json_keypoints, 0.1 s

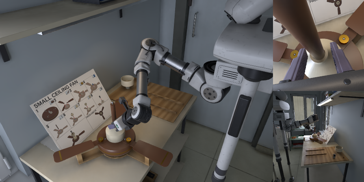R 608 279 950, 75 -8 -66, -11 -99 0, 46. Base. Camera 102 836 1624, 46 -69 -55, -84 -54 -2
{"arm": {"points": [518.6, 289.1, 1029.4, 611.7, 312.1, 950.0, 604.5, 246.3, 950.1]}, "base": [0.0, 0.0, 0.000]}

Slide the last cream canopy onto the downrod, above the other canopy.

{"arm": {"points": [510.1, 289.7, 1037.5, 603.1, 312.7, 958.0, 596.0, 246.9, 958.2]}}
